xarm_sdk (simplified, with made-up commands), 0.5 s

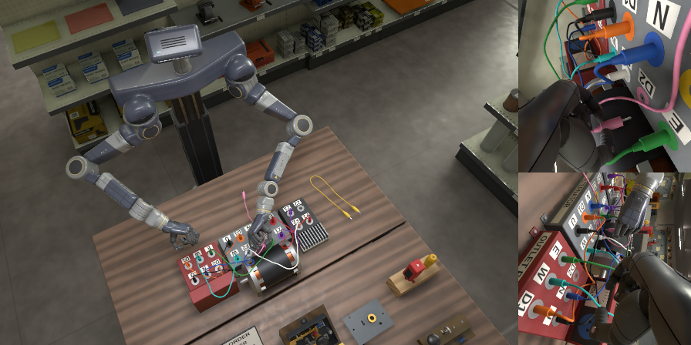R 512 -265 166, 69 -11 -71, 16 99 0, 14, tips 17 26 106, 17 68 108, 7 43 74, -10 40 66, -22 39 60. L 633 4 107, 87 1 -50, -1 100 1, 2, tips 18 -34 106, 18 -57 108, 7 -45 63, -10 -43 56, -22 -42 51. Base. Camera 1184 -221 1587, -50 21 -84, 46 88 -5
right.set_servo_cartesian([511.6, -264.6, 165.6, 179.7, 44.5, 170.8])
right.set_gripper_position(126)
right.move_thumb(17.2, 26.2, 106.5)
right.move_index(17.1, 67.7, 107.7)
right.move_middle(6.6, 43.1, 74.4)
right.move_ring(-10.1, 40.1, 66.0)
right.move_little(-21.5, 39.0, 59.6)
left.set_servo_cartesian([633.2, 3.8, 107.5, 179.0, 60.1, 179.8])
left.set_gripper_position(16)
left.move_thumb(18.1, -34.0, 106.2)
left.move_index(18.5, -56.8, 107.9)
left.move_middle(6.7, -44.7, 63.0)
left.move_ring(-10.1, -43.1, 55.9)
left.move_little(-22.0, -42.1, 51.0)
base.move(0.0, 0.0, 0.0)

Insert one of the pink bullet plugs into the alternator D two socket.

right.set_servo_cartesian([511.5, -264.6, 165.6, 179.7, 44.5, 170.8])
right.set_gripper_position(130)
right.move_thumb(16.9, 26.1, 106.4)
right.move_index(16.9, 67.9, 107.5)
right.move_middle(6.6, 43.2, 74.5)
right.move_ring(-10.1, 40.0, 66.0)
right.move_little(-20.8, 39.1, 59.0)
left.set_servo_cartesian([633.4, 2.6, 90.4, 178.9, 60.1, 179.7])
left.set_gripper_position(0)
left.move_thumb(18.1, -41.6, 102.7)
left.move_index(19.5, -49.3, 104.4)
left.move_middle(6.7, -44.5, 63.2)
left.move_ring(-10.2, -43.3, 55.7)
left.move_little(-21.7, -42.1, 51.1)
base.move(0.0, -0.1, 0.0)
